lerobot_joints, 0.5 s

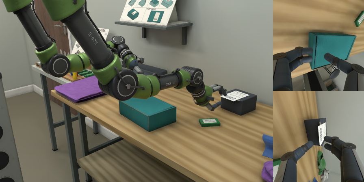R joints -2 22 65 -2 -57 4, 786 -207 88, 94 -2 -34, 34 -1 94, 28, tips 0 -23 145, 12 23 146, -12 23 146. L joints 5 15 87 65 -99 97, 558 111 118, 1 -41 -91, -1 -91 41, 26, tips 0 22 129, 12 -21 131, -12 -21 131. Torso joints 676. Base. Camera -178 -958 575, 53 77 -35, 82 -58 -4
{"right_j1.pos": -2.1, "right_j2.pos": 22.4, "right_j3.pos": 64.8, "right_j4.pos": -2.3, "right_j5.pos": -56.9, "right_j6.pos": 4.3, "right_grip.pos": 22, "right_thumb_x.pos": 0.0, "right_thumb_y.pos": -22.8, "right_thumb_z.pos": 144.7, "right_index_x.pos": 11.5, "right_index_y.pos": 22.7, "right_index_z.pos": 145.9, "right_middle_x.pos": -11.5, "right_middle_y.pos": 22.7, "right_middle_z.pos": 146.0, "left_j1.pos": 5.5, "left_j2.pos": 14.7, "left_j3.pos": 86.5, "left_j4.pos": 65.2, "left_j5.pos": -99.5, "left_j6.pos": 96.6, "left_grip.pos": 21, "left_thumb_x.pos": 0.0, "left_thumb_y.pos": 22.3, "left_thumb_z.pos": 129.2, "left_index_x.pos": 11.5, "left_index_y.pos": -21.1, "left_index_z.pos": 130.6, "left_middle_x.pos": -11.5, "left_middle_y.pos": -20.7, "left_middle_z.pos": 130.6, "t1.pos": 676.2, "forward.pos": 0.0, "left.pos": 0.0, "turn_left.pos": 0.0}

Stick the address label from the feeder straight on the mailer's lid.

{"right_j1.pos": -1.9, "right_j2.pos": 30.9, "right_j3.pos": 49.5, "right_j4.pos": -2.4, "right_j5.pos": -50.2, "right_j6.pos": 4.3, "right_grip.pos": 18, "right_thumb_x.pos": 0.0, "right_thumb_y.pos": -20.4, "right_thumb_z.pos": 145.6, "right_index_x.pos": 11.5, "right_index_y.pos": 19.6, "right_index_z.pos": 146.9, "right_middle_x.pos": -11.5, "right_middle_y.pos": 19.6, "right_middle_z.pos": 147.0, "left_j1.pos": 5.5, "left_j2.pos": 14.6, "left_j3.pos": 86.6, "left_j4.pos": 65.3, "left_j5.pos": -99.5, "left_j6.pos": 96.6, "left_grip.pos": 21, "left_thumb_x.pos": 0.0, "left_thumb_y.pos": 22.5, "left_thumb_z.pos": 129.3, "left_index_x.pos": 11.5, "left_index_y.pos": -21.0, "left_index_z.pos": 130.1, "left_middle_x.pos": -11.5, "left_middle_y.pos": -20.6, "left_middle_z.pos": 130.2, "t1.pos": 676.2, "forward.pos": 0.1, "left.pos": 0.0, "turn_left.pos": 0.0}
